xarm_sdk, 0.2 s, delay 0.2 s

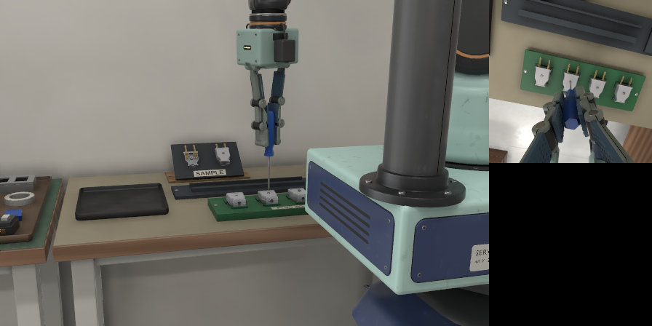R 423 113 991, 0 -2 -100, 46 -89 2, 16. Base. Camera -486 393 1179, 94 -24 -25, -25 -97 1
arm.set_servo_cartesian([423.3, 112.7, 990.6, 179.1, 0.5, 27.3])
arm.set_gripper_position(100)
base.move(0.0, 0.0, 0.0)

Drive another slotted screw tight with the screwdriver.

arm.set_servo_cartesian([418.9, 115.5, 990.1, 179.3, 0.7, 82.6])
arm.set_gripper_position(0)
